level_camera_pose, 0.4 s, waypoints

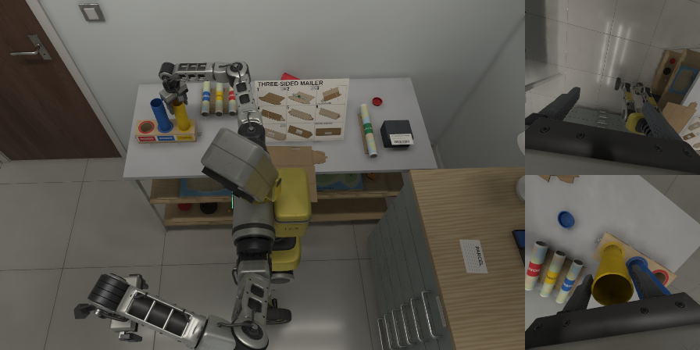R -376 1298 1081, 0 100 0, -70 0 -71, 68. L -300 955 160, 0 100 0, -3 0 100, 110. Base. Camera 1508, 0 87 49, 100 0 0
R406824520500600500430500429068 L425739290500600500497500600110 B500500500

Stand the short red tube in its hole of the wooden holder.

R406819520500600500429500429068
